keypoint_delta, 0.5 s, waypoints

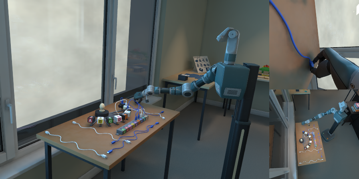R 74 701 2121, 0 78 62, -100 -6 7, 3, tips 13 35 124, 15 60 126, 6 44 67, -9 40 59, -21 40 54. Base. Camera 714, 2 26 96, 100 -7 0

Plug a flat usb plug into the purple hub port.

R513438498479501500488502495t502514496i503481493m500500495r499502497l500502497 B500500500
